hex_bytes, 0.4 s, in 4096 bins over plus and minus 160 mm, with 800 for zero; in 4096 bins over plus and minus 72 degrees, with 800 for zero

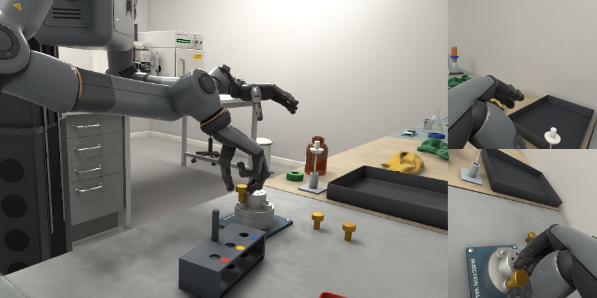R 46 243 771, -1 100 1, 100 1 10, 27, tips 17 25 124, 25 68 125, 6 68 124, -13 40 67. L 163 121 1129, 45 64 -62, -89 32 -31, 96, tips 17 13 122, 29 -106 123, 6 -107 125, -18 -107 121. Base. Camera 337, 1 21 98, 100 -4 0

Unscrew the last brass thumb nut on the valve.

7EC81B7F57FA7FED5CBA1800800800800800800800800800800800800800800800800800800000800800800800800800800800800800800800800800800
